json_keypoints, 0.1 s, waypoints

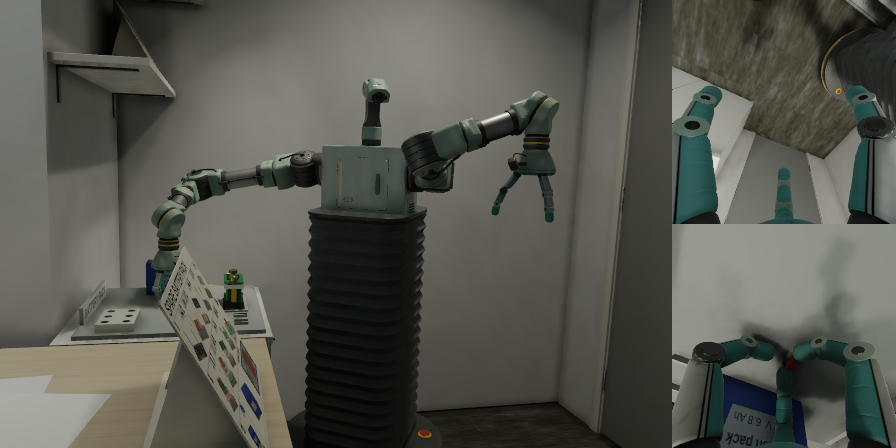R 417 -480 18, 0 0 -100, 55 -84 0, 23, tips 0 -20 132, 17 10 132, -17 10 132. L 330 500 334, 0 0 -100, 0 -100 0, 142, tips 0 82 147, 71 -41 147, -71 -41 147. Base. Camera 1740 537 470, -93 -35 -13, -36 93 3
{"right": {"points": [417.1, -480.0, 138.2, 405.6, -462.0, 18.2, 429.3, -498.4, 18.3], "thumb": [0.0, -19.8, 132.2], "index": [16.9, 9.7, 131.9], "middle": [-17.1, 10.1, 131.9]}, "left": {"points": [330.4, 500.1, 453.8, 330.2, 419.1, 333.7, 330.2, 581.2, 333.9], "thumb": [0.0, 82.0, 146.6], "index": [71.1, -41.0, 146.5], "middle": [-71.1, -41.0, 146.5]}, "base": [0.0, 0.0, 0.000]}

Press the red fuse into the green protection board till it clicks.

{"right": {"points": [418.9, -481.6, 138.6, 407.7, -465.1, 18.6, 429.3, -498.1, 18.6], "thumb": [0.0, -18.4, 130.7], "index": [14.1, 8.4, 130.5], "middle": [-14.2, 8.2, 130.6]}, "left": {"points": [330.4, 501.1, 453.4, 330.2, 420.0, 333.5, 330.3, 582.1, 333.3]}, "base": [0.1, 0.1, 0.000]}
